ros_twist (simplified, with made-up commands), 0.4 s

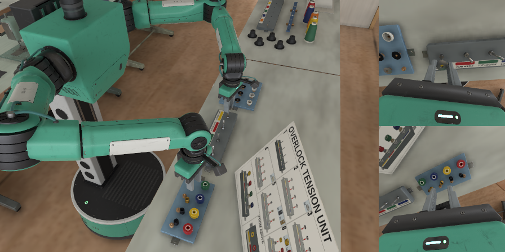R 625 -320 160, 0 -1 -100, -24 -97 1, 27. L 607 119 91, -1 0 -100, -23 -97 1, 25. Base. Camera 799 -753 848, -28 66 -70, 93 37 -2

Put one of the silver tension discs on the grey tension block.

right_twist: {linear: {x: 0.000, y: 0.000, z: 0.000}, angular: {x: 0.00, y: 0.00, z: 0.00}}
right_gripper: {position: 0.027}
left_twist: {linear: {x: 0.000, y: 0.000, z: -0.023}, angular: {x: 0.00, y: 0.00, z: 0.00}}
left_gripper: {position: 0.019}
cmd_vel: {linear: {x: 0.000, y: 0.000}, angular: {z: 0.000}}
